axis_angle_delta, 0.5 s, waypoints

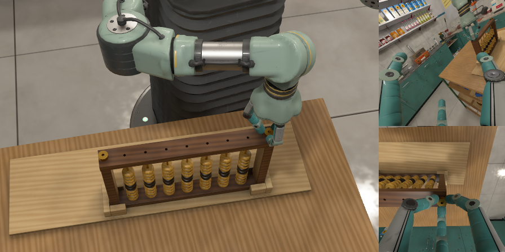R 537 -61 1057, 0 0 -100, 63 78 0, 15, tips 0 -15 146, 13 8 146, -13 7 146. L 463 328 1140, 67 -74 -7, -74 -67 -4, 142, tips 0 82 147, 71 -41 147, -71 -41 147. Camera 1042 -401 2013, -50 17 -85, 31 95 0

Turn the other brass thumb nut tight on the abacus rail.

right position: 0.0 0.0 0.2; rotation: -0.09 -0.05 -0.99 0.5; gripper: 2.4; thumb: 0.0 -0.5 0.1; index: 0.4 0.2 0.0; middle: -0.4 0.3 0.1
left position: 0.0 0.0 0.0
